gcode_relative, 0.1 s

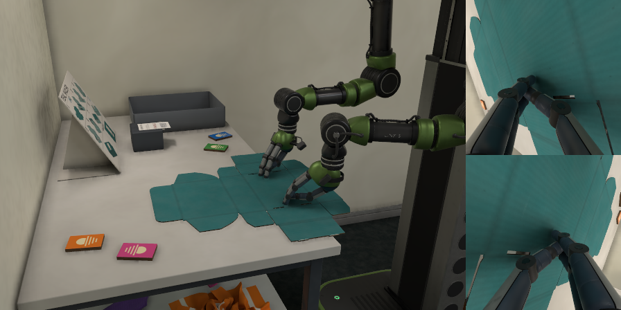R 436 -155 808, 54 32 -78, 67 40 63, 0, tips 0 23 138, 12 21 156, -12 21 156. L 435 49 808, 55 -31 -77, -67 38 -64, 0, tips 0 -23 138, 12 -21 156, -12 -21 156. Base. Camera 897 1010 1375, -26 -89 -38, -96 28 0

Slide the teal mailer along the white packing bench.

T1 G91 G1 X-3.4 Y1.6 Z6.1 A0.0 B-0.1 C-0.7 S0.0
T1 M100 (index) 0.0 -1.4 -0.6
T2 G91 G1 X2.3 Y1.8 Z7.6 A-0.2 B-0.3 C-0.3 S0.0
T2 M100 (index) 0.0 1.2 -0.6
T2 M100 (middle) 0.0 1.1 -1.0
